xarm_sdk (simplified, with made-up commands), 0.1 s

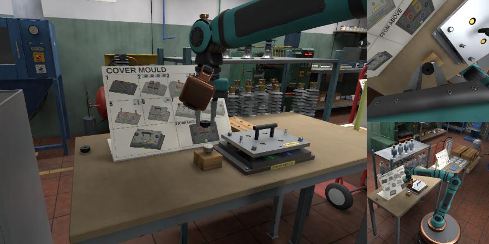R 527 -1 124, 0 1 -100, -71 -71 -1, 29. Base. Camera 81 434 315, 75 -60 -30, -62 -78 1
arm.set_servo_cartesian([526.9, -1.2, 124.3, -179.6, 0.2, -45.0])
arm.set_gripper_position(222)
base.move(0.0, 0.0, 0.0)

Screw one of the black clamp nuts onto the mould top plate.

arm.set_servo_cartesian([490.6, -56.7, 122.4, -180.1, 0.1, -36.0])
arm.set_gripper_position(153)
base.move(0.0, -0.1, 0.0)
